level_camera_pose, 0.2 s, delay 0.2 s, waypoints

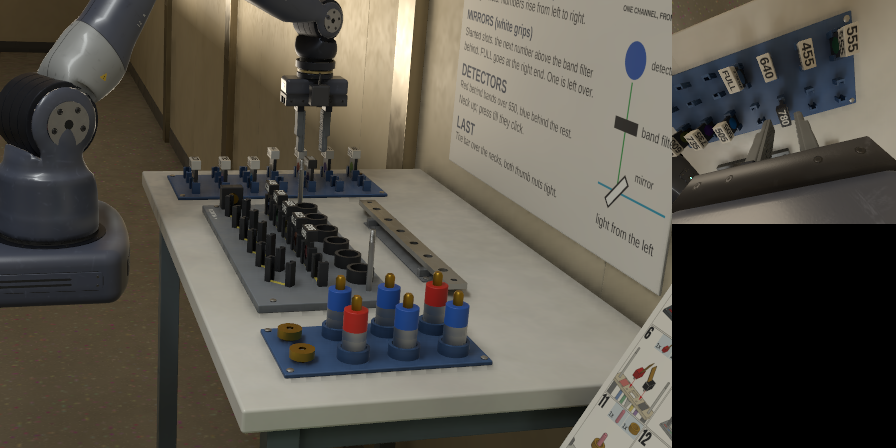R -18 416 1836, 1 100 0, 96 -1 27, 31. Base. Camera 505, 2 29 96, 100 -6 0
R496604709501600500596499527031 B500500500

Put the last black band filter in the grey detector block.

R495604709500600500596500528031
